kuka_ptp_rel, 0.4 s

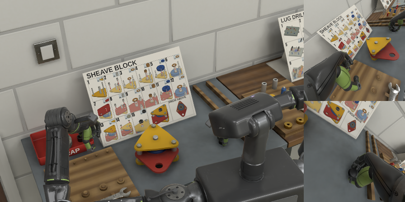R joints 105 38 -100 128 -118 85 -84, 428 -98 16, -1 0 -100, 100 -6 -1, 27, tips 15 24 124, 21 66 125, 4 66 125, -13 59 122, -28 64 109. L joints 87 84 -54 97 114 -88 -3, 396 387 166, -12 -23 -96, -89 46 0, 25, tips 16 -19 107, 16 -74 108, 6 -44 74, -10 -40 66, -21 -39 60. Torso joints 306. Base. Camera -752 471 1178, 78 -19 -60, -28 -96 -5

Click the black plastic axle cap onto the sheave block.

R: GRIP(8.9)
R: SET_thumb({thumb_x 1.5, thumb_y 9.6, thumb_z -3.5})
R: SET_index({index_x -0.6, index_y -6.2, index_z -1.9})
R: SET_middle({middle_x 0.3, middle_y -3.6, middle_z -1.6})
R: SET_little({little_x -0.1, little_y -0.9, little_z 0.0})
L: GRIP(25.0)
